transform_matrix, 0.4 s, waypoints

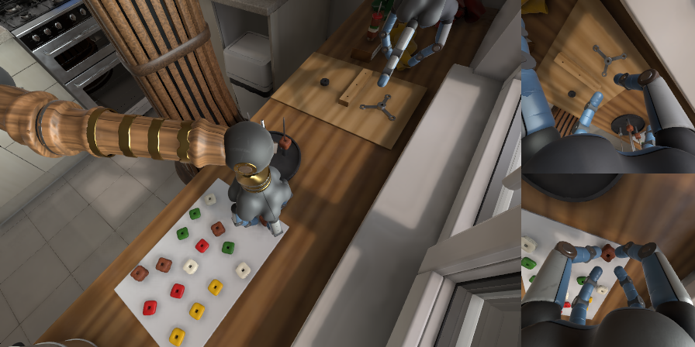R 704 -189 63, 0 0 -100, 97 -24 0, 41, tips 0 -31 179, 30 0 179, 0 31 179, -31 0 179. L 675 367 198, 0 0 -100, 98 20 0, 36, tips 0 28 179, 146 0 157, 0 -28 179, -146 0 157. Camera 904 -294 637, -44 26 -86, 66 74 -11
right matrix: 0.236 0.972 0.000 0.704 0.972 -0.236 -0.003 -0.189 -0.003 0.001 -1.000 0.063; gripper: 0.041; thumb: 0.000 -0.031 0.179; index: 0.030 0.000 0.179; middle: 0.000 0.031 0.179; ring: -0.031 0.000 0.179
left matrix: -0.199 0.980 0.004 0.675 0.980 0.199 -0.002 0.367 -0.002 0.004 -1.000 0.198; gripper: 0.036; thumb: 0.000 0.028 0.179; index: 0.146 0.000 0.157; middle: 0.000 -0.028 0.179; ring: -0.146 0.000 0.157

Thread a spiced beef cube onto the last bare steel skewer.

right matrix: 0.199 0.980 -0.001 0.705 0.980 -0.199 0.002 -0.189 0.002 -0.001 -1.000 0.034; thumb: 0.000 -0.030 0.179; middle: 0.000 0.030 0.179
